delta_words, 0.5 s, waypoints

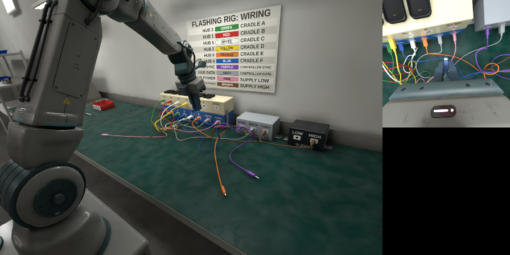R 0 253 783, 19 96 20, 73 0 -69, 12. Base. Camera 382, -4 40 92, 100 9 0

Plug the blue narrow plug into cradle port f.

R right 13 down 18 away 64 ccw 5 close 6 B500500500
